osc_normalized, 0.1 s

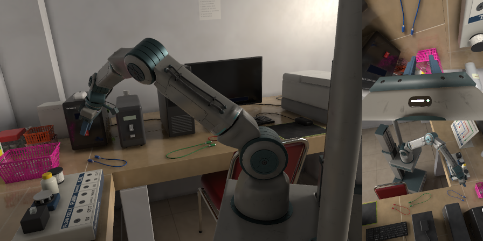R 753 -191 185, 53 -4 -85, -18 97 -16, 34. Base. Camera 69 629 486, 29 -91 -29, -96 -28 -8

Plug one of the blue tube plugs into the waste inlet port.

[0.083, -0.078, -0.092, 0.063, -0.001, -0.107, 0.47, 0.000, 0.000, 0.000]
